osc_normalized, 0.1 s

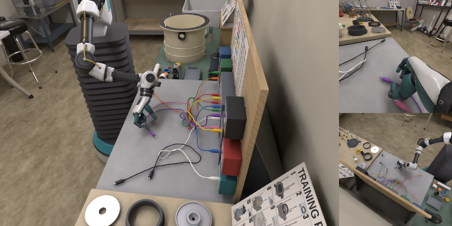R 246 -671 830, 28 -46 -84, -85 -53 0, 20, tips 17 22 107, 17 71 108, 6 43 74, -10 41 66, -21 39 60. Base. Camera 306 -1494 1583, 4 77 -64, 99 -10 -5

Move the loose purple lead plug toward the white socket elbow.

[0.015, -0.024, -0.021, 0.000, 0.000, 0.000, 0.63, 0.000, 0.000, 0.000, 0.000, 0.000, 0.000, 0.000, 0.000, 0.000, 0.000, 0.000, 0.000, 0.000, 0.000, 0.000, 0.000, 0.000, 0.000]
